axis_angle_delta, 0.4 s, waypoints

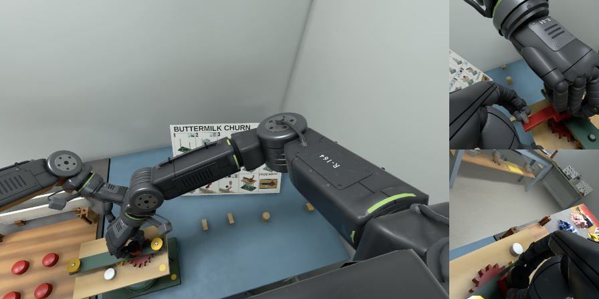R 317 171 241, 0 0 -100, -37 93 0, 22, tips 13 21 104, 20 56 106, 5 55 105, -8 34 55, -18 32 50. L 388 186 245, -47 1 -88, 1 100 0, 40, tips 12 -13 104, 20 -65 106, 6 -65 105, -8 -33 55, -18 -33 50. Base. Camera 128 -17 809, 60 -16 -79, -25 -97 0

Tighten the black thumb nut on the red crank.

right position: -0.1 0.0 0.0; rotation: 0.00 0.00 -1.00 37.9; gripper: 0.5; thumb: 0.3 3.1 -1.3; index: -0.2 -1.8 -0.6; middle: 0.0 -1.4 -0.6; ring: 0.0 0.0 -0.4; little: 0.1 0.0 -0.3
left position: 0.0 0.0 0.0; gripper: 4.0; thumb: 0.0 0.0 0.0; index: 0.0 0.0 0.0; middle: 0.0 0.0 0.0; little: 0.0 0.0 0.0
base: 0.0 0.0 0.0
